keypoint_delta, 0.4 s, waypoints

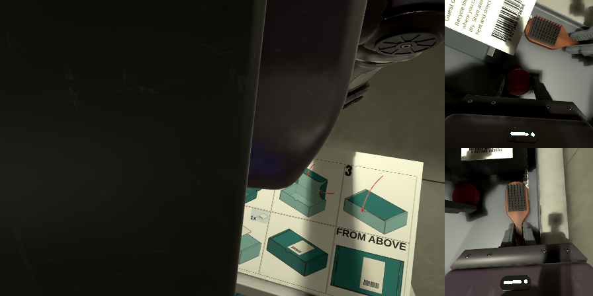R 166 432 916, -48 87 12, 25 1 97, 17. L 56 429 829, 0 94 34, 100 0 0, 57. Base. Camera 454, 2 32 95, 100 -7 0

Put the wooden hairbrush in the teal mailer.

R514413492502501505499500495 L492420493498497503510497510 B500500500
